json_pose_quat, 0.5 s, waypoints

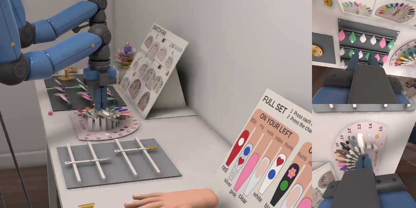R 412 -4 78, 0 -1 -100, -98 -17 0, 7. L 472 375 134, 1 0 -100, 0 -100 0, 31. Base. Camera 148 -1572 594, 26 92 -31, 96 -27 1
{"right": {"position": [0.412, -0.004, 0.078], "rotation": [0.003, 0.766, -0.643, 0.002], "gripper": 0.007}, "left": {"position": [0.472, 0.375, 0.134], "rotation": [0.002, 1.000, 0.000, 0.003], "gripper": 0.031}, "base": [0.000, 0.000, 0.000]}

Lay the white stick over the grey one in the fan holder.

{"right": {"position": [0.411, -0.004, 0.055], "rotation": [0.000, 0.766, -0.643, -0.001], "gripper": 0.020}}
